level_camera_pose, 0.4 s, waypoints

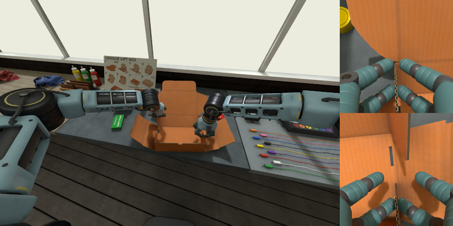R 171 479 358, 3 99 17, 99 -1 -11, 37, tips 19 -23 131, 19 31 131, -19 7 128, -19 -7 128. L -66 444 475, 5 83 55, 100 1 -9, 6, tips 19 11 131, 19 -11 131, -19 -7 128, -19 7 128. Base. Head 6 43. Camera 534, 0 68 73, 100 0 0
R543620340503599517599499489037t500500500i500500500m500500500r500500500 L484611369505583555600501491006t500500500i500500500m500500500r500500500 B500500500 E500500

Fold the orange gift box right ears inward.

R543620340503599517599499488037m500488494r500512494 L483613359506571570600500491006m500512493r500487493
